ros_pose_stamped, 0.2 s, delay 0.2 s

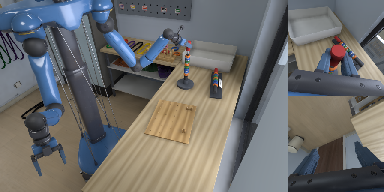R 548 -417 241, 35 -15 -93, 3 99 -15, 94. L 344 732 366, 18 80 -57, 98 -21 1, 29. Base. Camera 1205 -366 1003, -62 47 -63, 64 77 -6
right_pose: {position: {x: 0.5483, y: -0.4169, z: 0.2413}, orientation: {x: 0.001, y: 0.981, z: -0.075, w: 0.177}}
right_gripper: {position: 0.0940}
left_pose: {position: {x: 0.3443, y: 0.7324, z: 0.3660}, orientation: {x: -0.691, y: -0.557, z: -0.361, w: 0.287}}
left_gripper: {position: 0.0294}
base: {forward: 0.0000, left: 0.0000, turn_left: 0.000}

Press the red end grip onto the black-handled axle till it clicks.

right_pose: {position: {x: 0.5482, y: -0.4171, z: 0.2413}, orientation: {x: 0.001, y: 0.981, z: -0.075, w: 0.177}}
left_pose: {position: {x: 0.3438, y: 0.7317, z: 0.3525}, orientation: {x: -0.690, y: -0.557, z: -0.361, w: 0.287}}
left_gripper: {position: 0.0000}
base: {forward: 0.0001, left: -0.0001, turn_left: 0.000}
